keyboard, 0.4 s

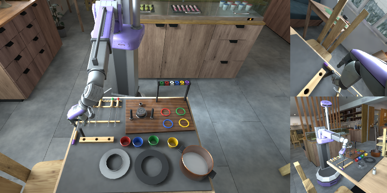R -315 705 468, 1 100 0, -99 1 -16, 12, tips 15 26 122, 15 69 123, 6 37 87, -8 31 78, -18 32 70. Base. Camera 841, 2 72 69, 100 -3 0

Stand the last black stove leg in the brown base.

> a3 f4 s1 x1
